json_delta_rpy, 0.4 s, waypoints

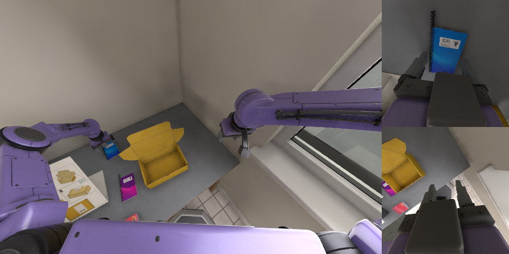R 408 -129 342, 26 4 -97, 17 -99 0, 50. L 506 543 30, -1 0 -100, 64 -76 0, 87. Base. Camera 126 4 754, 62 2 -79, 4 -100 0

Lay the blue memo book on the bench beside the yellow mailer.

{"right": {"position": {"x": -0.5, "y": -0.4, "z": 0.2}}, "left": {"position": {"x": 0.3, "y": 0.8, "z": -17.0}, "rotation": {"roll": 0.1, "pitch": -0.3, "yaw": 0.0}}}
